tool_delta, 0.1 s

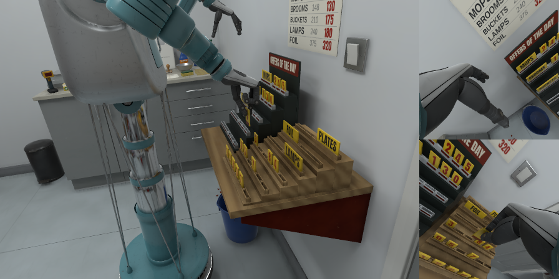R 91 271 761, 9 100 0, 99 -9 6, 0, tips 15 38 125, 16 52 126, 6 44 66. L 67 82 1263, 0 100 0, -99 0 -16, 96, tips 15 12 123, 21 -106 124, 4 -106 125. Base. Camera 479, -4 42 91, 100 9 0

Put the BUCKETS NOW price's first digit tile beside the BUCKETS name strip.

R555515498500500500500t500508497i501493497m500500500 L500500500
